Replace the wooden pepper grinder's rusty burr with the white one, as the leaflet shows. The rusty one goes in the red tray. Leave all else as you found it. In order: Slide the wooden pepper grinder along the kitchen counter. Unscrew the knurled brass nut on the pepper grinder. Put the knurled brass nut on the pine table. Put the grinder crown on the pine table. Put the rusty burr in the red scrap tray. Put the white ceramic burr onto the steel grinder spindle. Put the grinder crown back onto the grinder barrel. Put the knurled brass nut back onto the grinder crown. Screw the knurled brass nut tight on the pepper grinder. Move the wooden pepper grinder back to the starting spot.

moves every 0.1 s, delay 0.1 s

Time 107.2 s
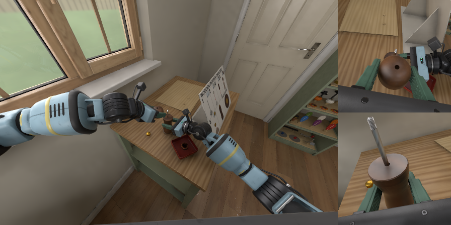C543 R494621358424534555559500581046e583609267 L488587345552562558575500434054e388552284

L514501516
L519501521
L520500524e525497514
L518500521e523496512
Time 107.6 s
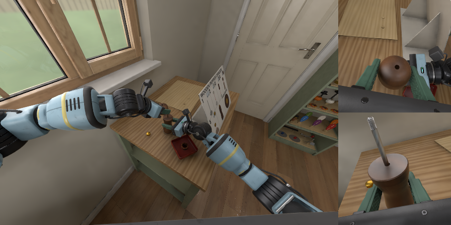C543 R494621358424534555559500581046e583609267 L494587352552563558575500433054e394552288

L514500516
L508501508
hold
L500504500
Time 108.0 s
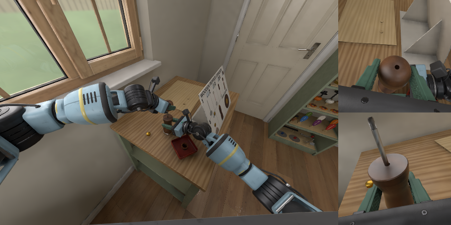C543 R494621358424534555559500581046e583609267 L499588358552563558575500434054e401552292

L499509500
L500511500
L500510500
L500506500
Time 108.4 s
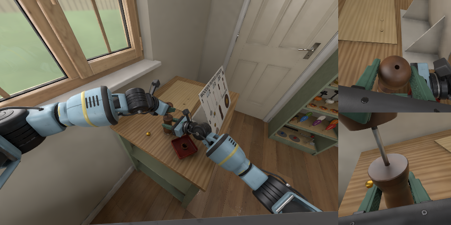C543 R494621358424534555559500581046e583609267 L499592358552563558575500434054e402554292

hold
hold
L500510500
L500519500
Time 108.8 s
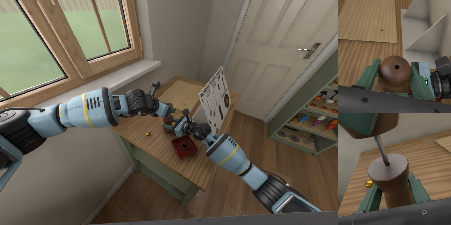C543 R494621358424534555559500581046e583609267 L499593358552562558575500434054e402555292

L500521500
L500518501
L500516500e502506500
L500512500500500500516
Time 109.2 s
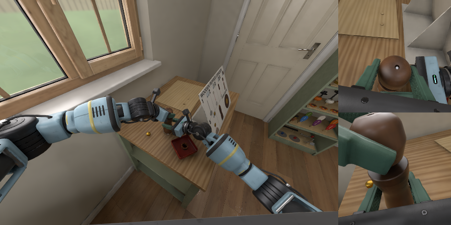C543 R494621358424534555559500581046e583609267 L499602358552563558575500434054e402560291

L500506500
L500503500
hold
hold
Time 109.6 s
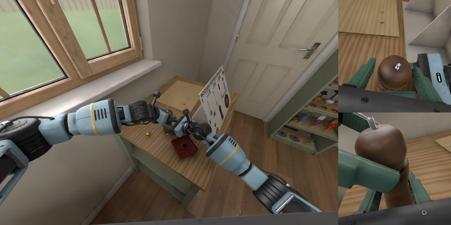C543 R494621358424534555559500581046e583609267 L499604358552562558575500434070e402561291

hold
L494490494
L488481487
L484478482498498499500
L483483480494495497492
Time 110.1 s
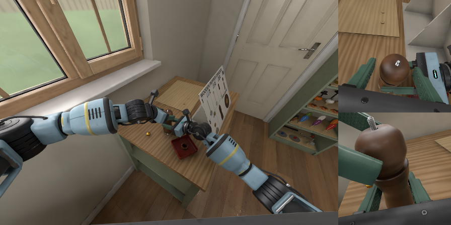C543 R494621358424534555559500581046e583609267 L496600355552562558575500434070e399559289

L485493481484486493500e487495494
L487502483475477489493e495500497
L488509484472472488500e499505498
L487512485472469488492e500507499
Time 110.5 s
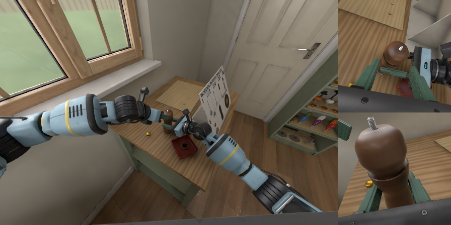C543 R494621358424534555559500581046e583609267 L490596347547570554585478453055e393558287

L487513487473468489500e502507500
L487513490474467491500
L487513494475466493500
L487516498476464494500
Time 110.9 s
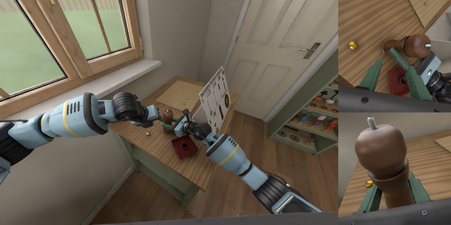C543 R494621358424534555559500581046e583609267 L484601341537583542589455510047e394561286

L488515503478463495500
L487515506480463496500e512504505
L487515508481462498500e514502506
L487515509482461499500e516503507
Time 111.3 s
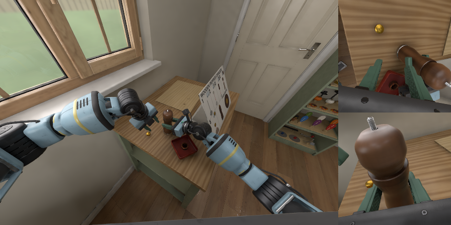C543 R494621358424534555559500581046e583609267 L478608342525593528562462569047e398564288

L487515510483461501500
L487515510484460502500
L487515510486459504500
L488515509488461505500
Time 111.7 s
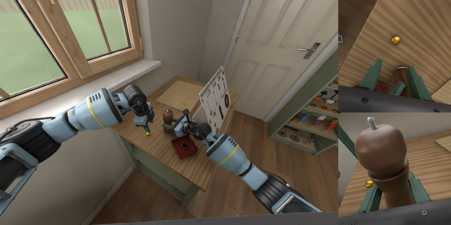C543 R494621358424534555559500581046e583609267 L472615346512598513509486599047e406566291

L490515507491467506500
L492516505494474505500
L495520503497485503500
L498523502
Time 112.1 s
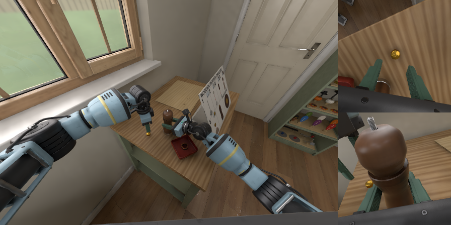C543 R494621358424534555559500581046e583609267 L468622350501600501460500592047e414567293

L499515501
hold
L500500500
hold
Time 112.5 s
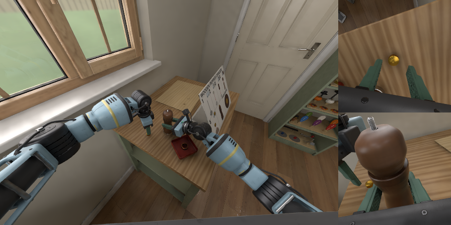C543 R494621358424534555559500581046e583609267 L467628350500600500456500590047e416570293

L500501500
L501507500
L501513499500500500494
L501515499
L500514500500500500490
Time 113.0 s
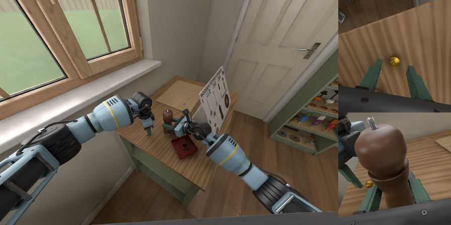C543 R494621358424534555559500581046e583609267 L468631350500600500456500590046e416571292

L500514500
L500512500
L500507500
hold
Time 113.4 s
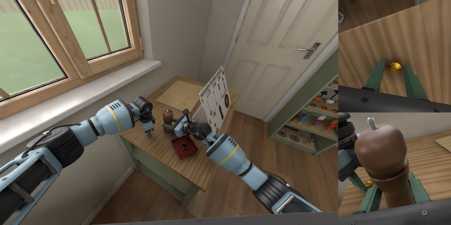C543 R494621358424534555559500581046e583609267 L468637350500600500456500590036e418574292

hold
L500500500500500500464
hold
hold
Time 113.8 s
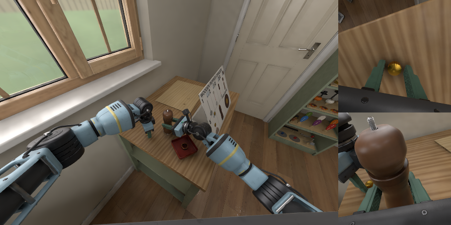C543 R494621358424534555559500581046e583609267 L468638350500600500456500590031e418574292

hold
hold
hold
L501488500
L502474501
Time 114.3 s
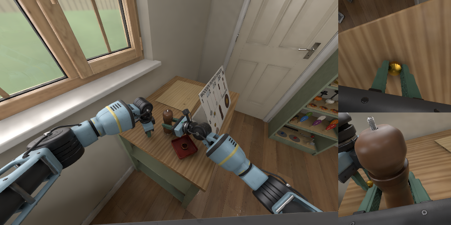C543 R494621358424534555559500581046e583609267 L468637350500600500456500590023e418574292

L506463502
L510459502499501500500
L515453503
L517450504500501500500
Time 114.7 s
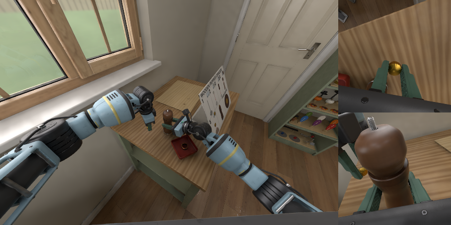C543 R494621358424534555559500581046e583609267 L471620351500600500457500590023e418568294

L518450504
L517450504500501500500
L519451504
L522455505500501500500
